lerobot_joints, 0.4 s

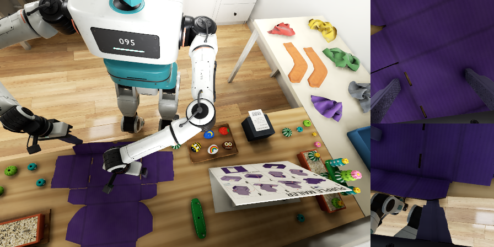R joints 65 66 -81 115 87 -72 40, 383 -243 46, -2 26 -97, 10 -96 -26, 0. L joints 84 5 -106 71 -90 72 -120, 492 -3 15, 1 0 -100, -11 -99 0, 128. Torso joints 317. Base. Camera 589 163 819, -41 8 -91, -5 99 11
{"right_j1.pos": 64.8, "right_j2.pos": 66.5, "right_j3.pos": -80.7, "right_j4.pos": 114.7, "right_j5.pos": 86.5, "right_j6.pos": -71.7, "right_j7.pos": 39.7, "right_grip.pos": 0, "left_j1.pos": 84.2, "left_j2.pos": 5.3, "left_j3.pos": -106.5, "left_j4.pos": 70.7, "left_j5.pos": -90.3, "left_j6.pos": 71.9, "left_j7.pos": -120.1, "left_grip.pos": 100, "t1.pos": 317.2, "forward.pos": 0.0, "left.pos": 0.0, "turn_left.pos": 0.0}

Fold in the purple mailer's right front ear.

{"right_j1.pos": 64.7, "right_j2.pos": 66.0, "right_j3.pos": -80.7, "right_j4.pos": 114.0, "right_j5.pos": 86.6, "right_j6.pos": -71.8, "right_j7.pos": 39.5, "right_grip.pos": 0, "left_j1.pos": 83.0, "left_j2.pos": 5.1, "left_j3.pos": -107.0, "left_j4.pos": 70.0, "left_j5.pos": -90.6, "left_j6.pos": 70.9, "left_j7.pos": -121.2, "left_grip.pos": 100, "t1.pos": 316.4, "forward.pos": 0.0, "left.pos": 0.0, "turn_left.pos": 0.0}
